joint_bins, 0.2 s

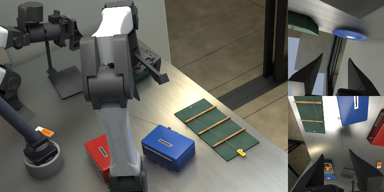R joints 45 1 99 66 90 -50, 299 -108 138, 16 16 -97, -98 -8 -17, 75. L joints -3 -44 165 -13 84 1, 356 295 102, 95 -6 -32, 5 100 -4, 75. Camera -313 -926 925, 46 63 -62, 74 -66 -12

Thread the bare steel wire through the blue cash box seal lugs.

done
